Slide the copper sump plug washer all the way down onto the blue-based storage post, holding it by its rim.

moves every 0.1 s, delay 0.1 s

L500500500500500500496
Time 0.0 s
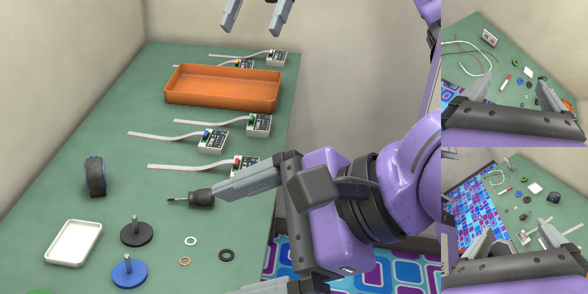C535 R515587470466565432418514555094e607568545 L502585333423559524496457590094e592614287

L498503505499501499500
L495508514497503498489
L491514526495505496500
L488520537493507494491
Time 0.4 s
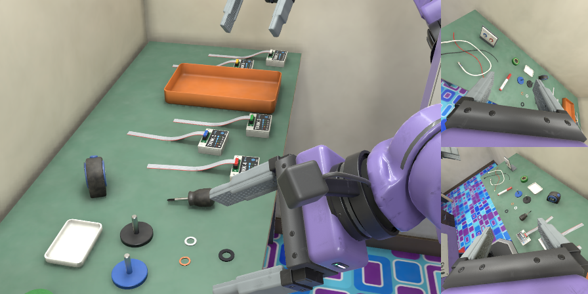C535 R515587470466565432418514555094e607568545 L501586335424560525497459591083e591613287

L485525546492508493500
L484529552491509492491
L484531555490510492500
L485533555490511491492
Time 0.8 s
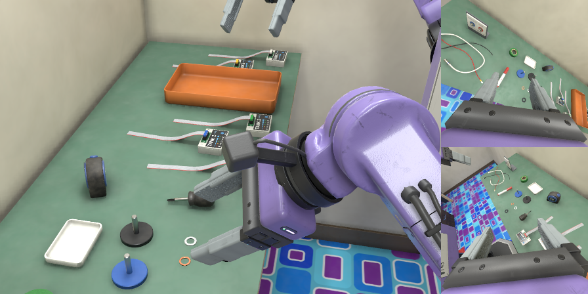C535 R515587470466565432418514555094e607568545 L496595352433569525503468595065e583603285

L485535555490511491500
L486536554490511491491
L487538553490511492500
L487540551490511492491
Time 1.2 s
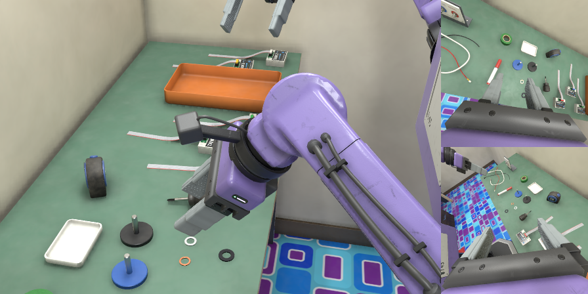C535 R515587470466565432418514555094e607568545 L490608371444580523512480597048e567587289

L488543548490511492500
L489546545490511491497
L490550540490510491500e455486540
L492554536490510491500e458495540
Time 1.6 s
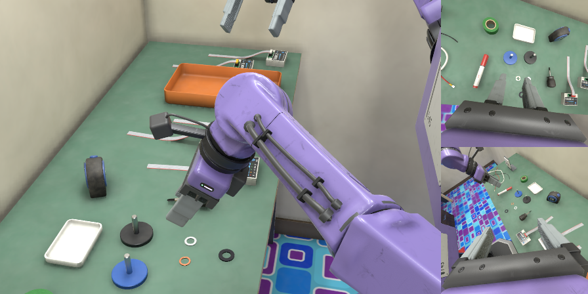C535 R515587470466565432418514555094e607568545 L486621386454587520522490597036e549575300

L494555528491510492500
L496552520492509493500
L498544512495507496500
L499534506
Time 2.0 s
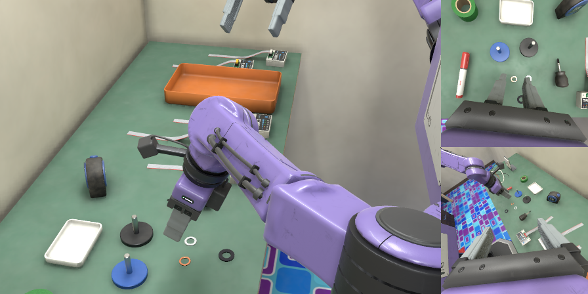C535 R515587470466565432418514555094e607568545 L484640397466593513533498594036e536574314

L500522502
L500510500500500500500
hold
hold
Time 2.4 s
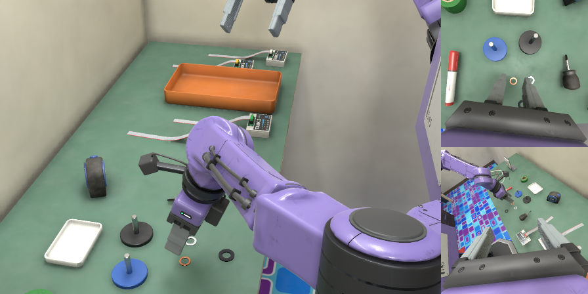C535 R515587470466565432418514555094e607568545 L484650398468594512536500593036e533576317

L499506500
L499513501
L499520501
L499523501
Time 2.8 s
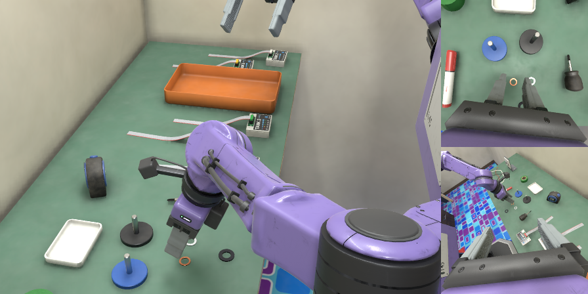C535 R515587470466565432418514555094e607569545 L484652398468594512536500593036e532577317

L499521501
L500517501
L500511501
L500507500
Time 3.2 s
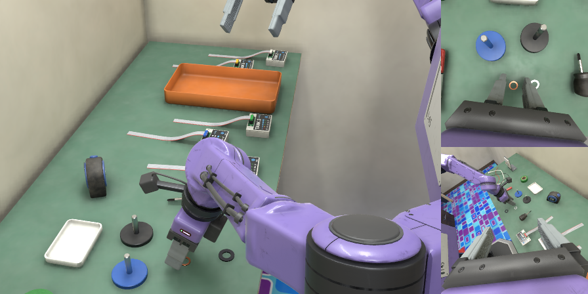C535 R515587470466565432418514555094e607569545 L483659399468594512536500593036e531580319

L500504500
hold
hold
hold
L500501500500500500480
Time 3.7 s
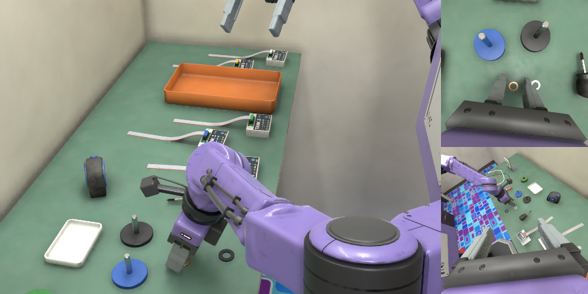C535 R515587470466565432417514555094e607568545 L483661399468594512536500593036e530581319

hold
hold
hold
hold
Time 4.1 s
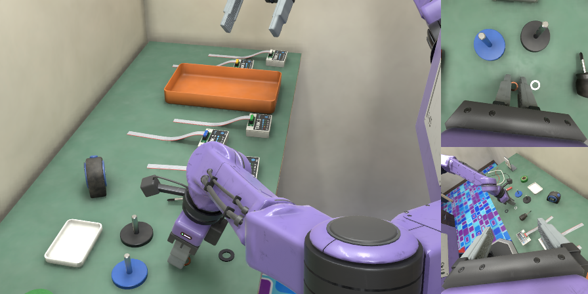C535 R515587470466565432417514555094e607569545 L483661399468594512536500593019e531581319

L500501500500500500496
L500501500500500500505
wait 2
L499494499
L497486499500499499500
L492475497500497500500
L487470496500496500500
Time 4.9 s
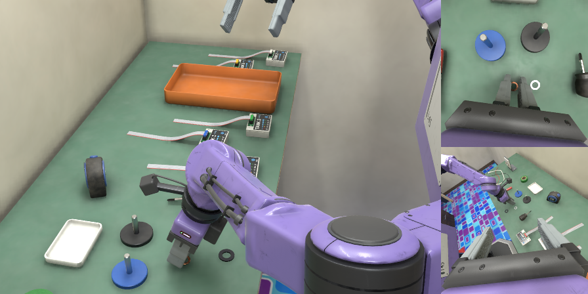C535 R515587470466565432418514555094e607569545 L483659399468594512536500593019e531580319

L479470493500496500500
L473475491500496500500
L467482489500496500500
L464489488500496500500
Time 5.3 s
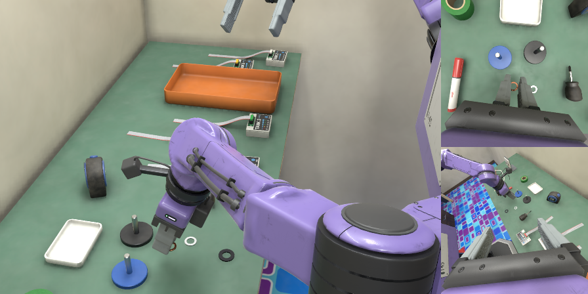C535 R515587470466565432418514555094e607569545 L476649397468594511531500595019e532576319

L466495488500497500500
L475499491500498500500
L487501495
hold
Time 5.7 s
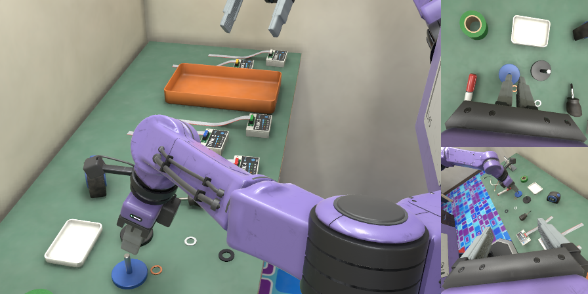C535 R515587470466565432418514555094e607569545 L465647393468594509527500596014e530576321

hold
L504500501500496502522
L508500501500492503500
L512502502500488505500
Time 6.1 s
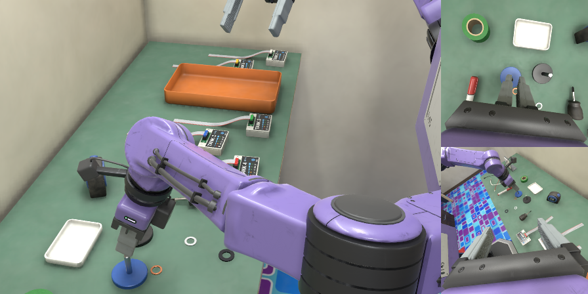C535 R515587470466565432418514555094e607569545 L464647392467594509526500597016e530577321

L514504501500485506500
L514509501500483507500
L512513501500482507500
L509516501500482507500
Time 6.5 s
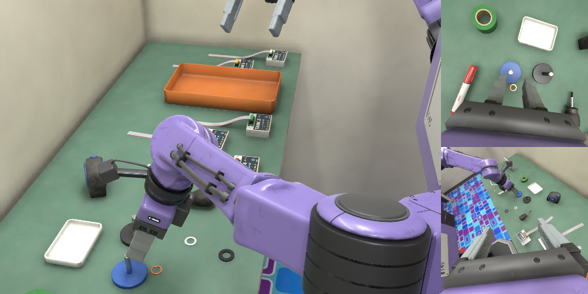C535 R515587470466565432418514555094e607569545 L468648393460592503509501600036e531576321

L506518500500482507500
L504518499500485506500
L503517499500488505500
L502516499500493503500
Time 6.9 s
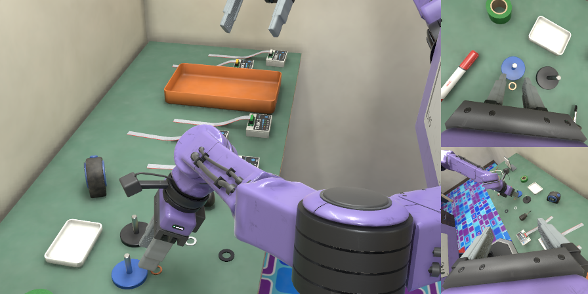C535 R515587470466565432418514555094e607569545 L471654393453588493487501599036e529577324

L501515499
L500511500
L500507500
L500504500
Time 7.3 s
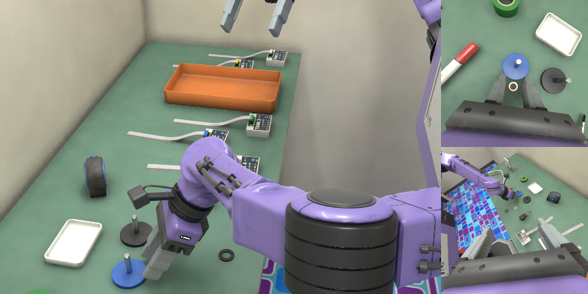C535 R515587470466565432418514555094e607568545 L471659393451587490481500598036e527579326

hold
hold
L500501500500500500480
hold
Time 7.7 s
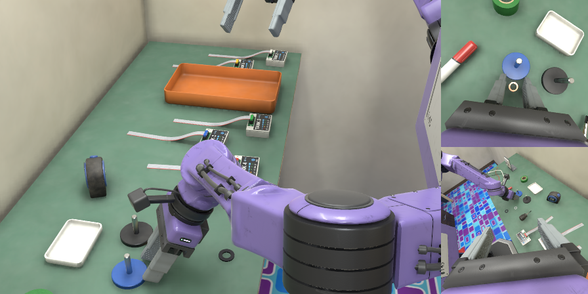C535 R515587470466565432418514555094e607569545 L471660393451587490481500598036e527579326

hold
hold
L500501500500500500496
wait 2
L500492500
L499482499
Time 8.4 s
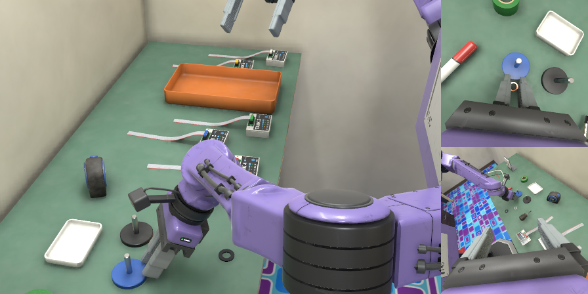C535 R515587470466565432418514555094e607569545 L471660393451586490481500598019e527579327

L493469498
L488462497
L480467495
L475478494
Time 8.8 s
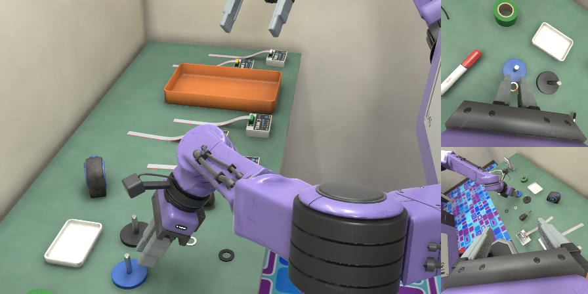C535 R515587470466565432418514555094e607569545 L470653392451586491481500598019e528575325

L477492494
L483500496
L491503498
hold
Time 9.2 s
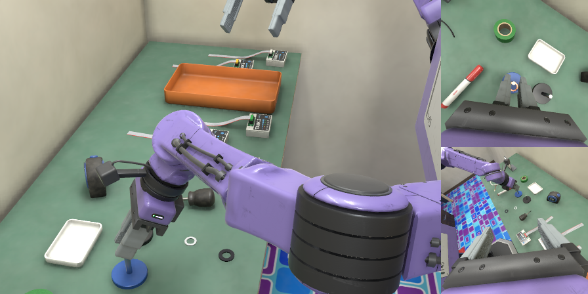C535 R515587470466565432418514555094e607569545 L462647390451587490481500598019e528574326

hold
hold
L500502500
L500504500
L500506500
